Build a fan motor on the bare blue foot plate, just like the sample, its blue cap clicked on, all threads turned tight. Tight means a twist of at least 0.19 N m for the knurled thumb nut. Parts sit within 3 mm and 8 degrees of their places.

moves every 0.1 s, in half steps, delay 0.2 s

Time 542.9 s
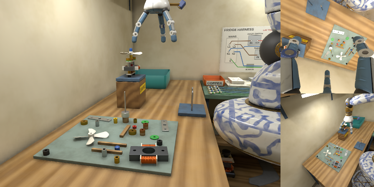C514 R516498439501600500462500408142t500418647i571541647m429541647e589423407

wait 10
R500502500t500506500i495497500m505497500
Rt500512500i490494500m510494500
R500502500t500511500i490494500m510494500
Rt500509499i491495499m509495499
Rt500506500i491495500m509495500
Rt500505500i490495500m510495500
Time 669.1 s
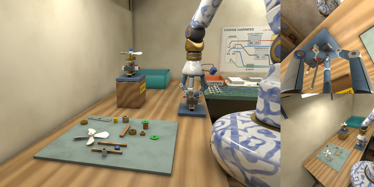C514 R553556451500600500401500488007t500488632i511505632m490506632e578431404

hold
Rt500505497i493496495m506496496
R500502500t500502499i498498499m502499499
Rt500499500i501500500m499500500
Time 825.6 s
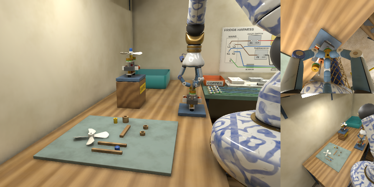C514 R557548469500600500600500494014t500485633i514508633m487507633e549440401

R501500499500388500500m501501499
R501504501501402499500i500499499
R499512501500444500500
R500514500500496500500
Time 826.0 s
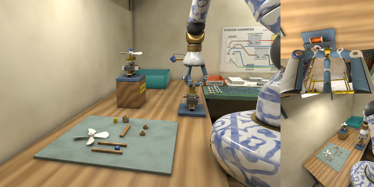C514 R558548469500600500571500570015t500485633i513508633m487508633e556437402

R500510500500554500500
R500508500499598501500
R500508500499614501500
R499508499500616500500t500499502m499500502
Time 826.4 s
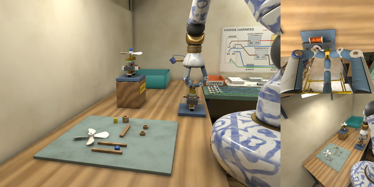C514 R558549469500600500579500561014t500485631i513507632m488508631e557437403

R499508499500616500500i500502502
R499508499499602501500m498500502e458522495
R499508499497558500500e472516499
R499508499499520499500t500499502i499502502m497500502e487508501
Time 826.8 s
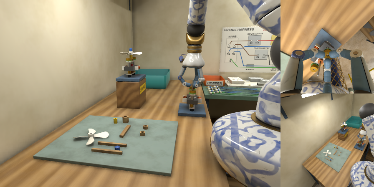C514 R558549469500600500598500481013t500485632i514507632m488508632e550440402

Ri499502503m497500503
Ri500503503
R499506499500488500500t500498503m497500503
R500498497500444500500
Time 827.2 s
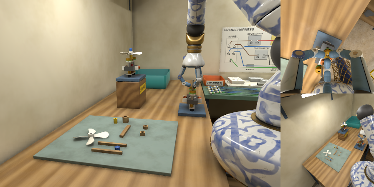C514 R558549469500600500594500466013t500485632i513507632m488507632e546442401

R500492497500406500500
R501492499500390500500
R501496501501388499500t500500499i500499499m500501499
R501500501501388499500t500501498m501500498
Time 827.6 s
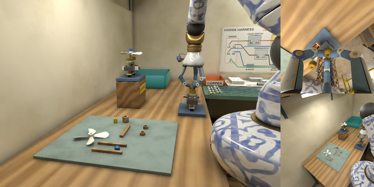C514 R557548469500600500599500514016t500484635i513509634m485507634e550439401

R500504500500402500500
R500512500500444500500i500499499m501500499
R500514500500496500500
R500510500499556501500
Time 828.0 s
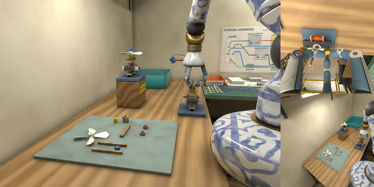C514 R558548469500600500562500579015t500485633i513508633m486507633e557437403

R499510501499598501500
R497508500500614500500
R499508499500616500500m500500502
R499508499499616501500t500499502i501501502
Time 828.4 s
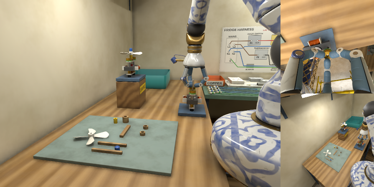C514 R558549469500600500590500543013t500485632i513507632m487508631e555438403

R499506499499586501500m499500502
R500496500499502499500
R500490500499426499500m498500502
R500492500500394500500i500501501
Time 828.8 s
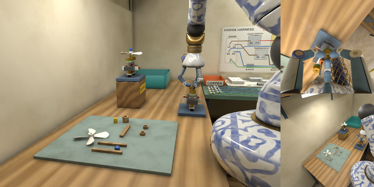C514 R558549469500600500598500479013t500485632i513507632m488508632e548441402

R500496500503388500500m500500499
R500500500501388499500t500500499i500500499m500500499
R501504501500402500500
R500512500500444500500
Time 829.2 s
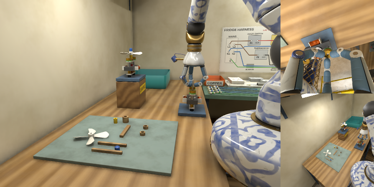C514 R557548469500600500584500555015t500485633i514508634m487508633e554437402

R500514500500496500500
R499510499499556501500
R500508500499598501500i500500501
R500508500500612500500t500499502e458520493
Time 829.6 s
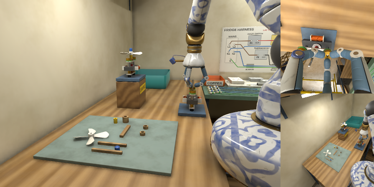C514 R558549469500600500567500574014t500485631i514508632m487508631e558437404

R499508499500616500500m500500502
R499508499499616501500i499500502m499500502
R499506499499588501500
R499496499499502499500t500499502i499501502m498500502
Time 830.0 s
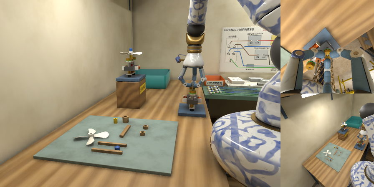C514 R558549469500600500600500501014t500485632i514507632m488508631e550440402

R499490499500424497500m498500502
R501492501501394499500m499500501
R503496500500388500500t500500499m500500499
R500500500500388500500i500500499m501500499
